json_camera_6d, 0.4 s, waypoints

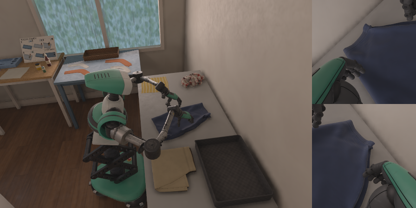R 211 140 1569, 7 77 63, 86 -36 35, 80, tips 15 -1 125, 21 94 126, 4 94 125, -13 95 122, -28 94 107. L 146 16 1735, 6 78 63, -100 8 -1, 80, tips 15 1 125, 21 -94 126, 3 -94 125, -13 -95 122, -28 -96 107. Base. Camera 1173, -6 -78 -62
{"right": {"position": [0.211, 0.140, 1.569], "rotation": [-0.503, -0.522, 0.689, 0.862, -0.363, 0.354], "gripper": 0.080, "thumb": [0.015, -0.001, 0.125], "index": [0.021, 0.094, 0.126], "middle": [0.004, 0.094, 0.125], "ring": [-0.013, 0.095, 0.122], "little": [-0.028, 0.094, 0.107]}, "left": {"position": [0.146, 0.016, 1.735], "rotation": [0.055, 0.627, -0.777, -0.997, 0.078, -0.007], "gripper": 0.080, "thumb": [0.015, 0.001, 0.125], "index": [0.021, -0.094, 0.126], "middle": [0.003, -0.094, 0.125], "ring": [-0.013, -0.095, 0.122], "little": [-0.028, -0.096, 0.107]}, "base": [0.000, 0.000, 0.000]}

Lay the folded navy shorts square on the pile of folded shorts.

{"right": {"position": [0.214, 0.171, 1.598], "rotation": [-0.503, -0.521, 0.689, 0.862, -0.364, 0.354], "gripper": 0.080, "thumb": [0.015, -0.001, 0.125], "index": [0.021, 0.095, 0.126], "middle": [0.004, 0.094, 0.125], "ring": [-0.013, 0.095, 0.122], "little": [-0.028, 0.096, 0.107]}, "left": {"position": [0.150, 0.058, 1.756], "rotation": [0.125, 0.622, -0.773, -0.990, 0.124, -0.060], "gripper": 0.079, "thumb": [0.015, 0.001, 0.125], "index": [0.021, -0.094, 0.126], "middle": [0.004, -0.094, 0.125], "ring": [-0.013, -0.095, 0.122], "little": [-0.028, -0.096, 0.107]}, "base": [0.000, 0.000, 0.000]}
